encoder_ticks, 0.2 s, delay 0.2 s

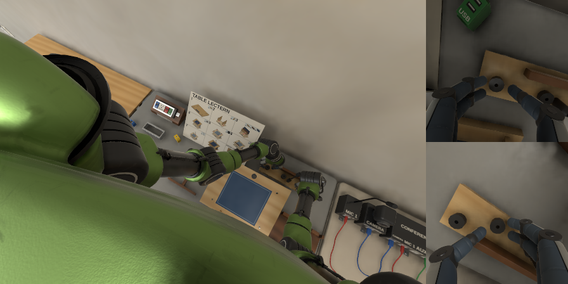R joints 3 -1 74 -38 -50 -114, 476 -296 790, 0 0 -100, -64 77 0, 33, tips 0 -26 145, 12 24 147, -12 24 146. L joints -32 21 45 43 -45 106, 491 -94 790, 0 0 -100, 18 -98 0, 33, tips 0 26 146, 12 -24 146, -12 -24 147. Torso joints 783. Base. Camera 85 29 1765, 36 20 -91, 50 -87 0
2085,2040,2888,1616,1481,749,33,0,-26,145,12,24,147,-12,24,146,1688,2283,2564,2532,1535,3258,33,0,26,146,12,-24,146,-12,-24,147,783,0,0,2048

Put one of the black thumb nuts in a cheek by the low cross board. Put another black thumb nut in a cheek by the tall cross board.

2085,2052,2841,1596,1508,779,33,0,-25,145,12,25,147,-12,24,146,1688,2312,2481,2572,1571,3199,33,0,25,145,12,-24,147,-12,-24,147,783,0,0,2048
